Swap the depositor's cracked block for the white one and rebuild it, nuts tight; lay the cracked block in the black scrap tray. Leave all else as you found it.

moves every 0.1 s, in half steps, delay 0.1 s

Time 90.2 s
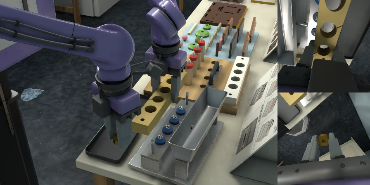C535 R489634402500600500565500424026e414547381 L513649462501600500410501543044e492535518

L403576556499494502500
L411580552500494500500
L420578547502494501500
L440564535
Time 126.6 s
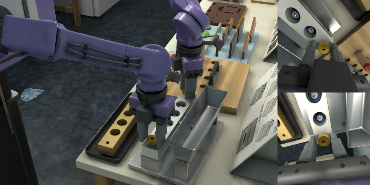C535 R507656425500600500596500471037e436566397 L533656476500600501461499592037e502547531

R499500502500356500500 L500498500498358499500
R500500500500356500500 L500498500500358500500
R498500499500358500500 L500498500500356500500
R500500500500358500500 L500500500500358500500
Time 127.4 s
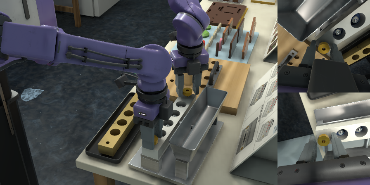C535 R507656425500600500540500592037e435569395 L533656476500600500404500473037e498541522

R500498500500498500463 L499500502500498500463
hold
hold
hold
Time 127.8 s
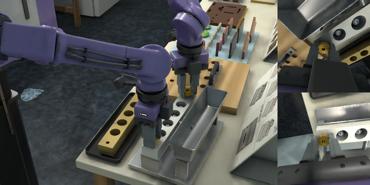C535 R507656425500600500539500592027e435569395 L533656476500600500404500472026e498541522

R500498500500512500500 L500500500500512500500
R500500500500552500500 L500500500500552500500
R500500500500596500500e501492506 L500500500500596500500
R500500500500628500500 L500500500500628500500
R500500500500640500500 L500500500500640500500
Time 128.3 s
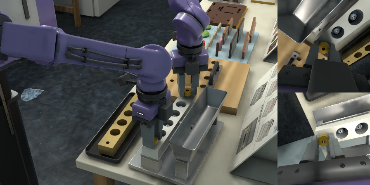C535 R507656425500600500568500574027e436568396 L533656476500600500400500505026e499543526

R500500500500642500500 L500500500500642500500e514518528
R500500500500642500500 L500500500500642500500
R500500500500642500500 L500500500500642500500
R500500500500642500500e501490508 L500500500502642501500
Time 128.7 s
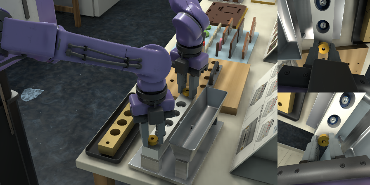C535 R507656425500600500600500500027e436567396 L533656476500600500437500577026e502546531

R500500500500642500500 L500500500502644501500
R500500500500642500500 L500500500502644501500e508516516
R500500500500644500500 L500500500502642501500
R500500500501644498500 L500500500502642501500
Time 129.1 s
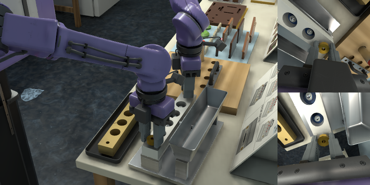C535 R507656425500600500567500426027e436566398 L533656476500600500515500599026e503549534

R500500500501644498500e501488508 L500500500502642501500
R500500500501642498500 L500500500500642500500
R500500500500642500500 L500500500500642500500
R500500500502642501500 L500500500500642500500e504508508
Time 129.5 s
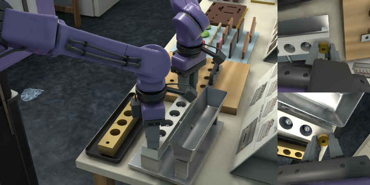C535 R507656425501600500490500401027e436564399 L533656476500600500583499555026e504552537

R500500500502642501500 L500500500502644501500
R500500500503642500500 L500500500502644501500
R500500500501642498500e502486514 L500500500502642501500
R500500500500644500500 L500500500500642503500
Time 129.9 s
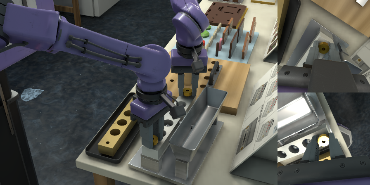C535 R507656425500600500419500441027e436562401 L533656476501600500597500475026e505553538

R500500500500644500500 L500500500500642503500
R500500500500632500500 L500500500502632501500
R500500500500592500500 L500500500502592501500
hold
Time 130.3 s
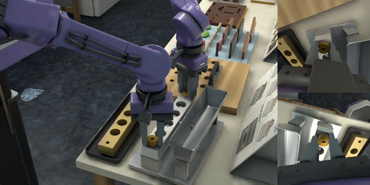C535 R507656425500600500402500518027e437561403 L533656476501600500549500413026e506555540

hold
hold
hold
R500500500500500500510 L500500500502500501511
